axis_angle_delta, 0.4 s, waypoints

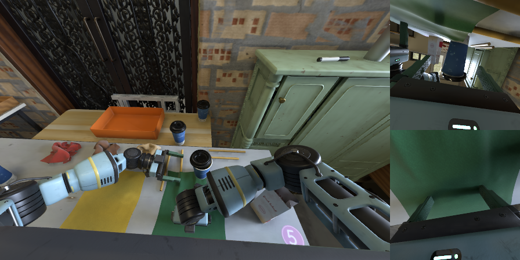R 267 24 13, 0 0 -100, -1 -100 0, 110. L 458 92 87, 0 -96 -26, 100 0 0, 110. Base. Head 3 45. Camera 161 4 629, 71 4 -71, 5 -100 0

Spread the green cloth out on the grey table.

right position: -0.1 -0.1 -0.4; rotation: -0.78 0.61 -0.15 0.3
left position: 0.4 -4.5 -0.7
base: 0.0 0.0 0.0
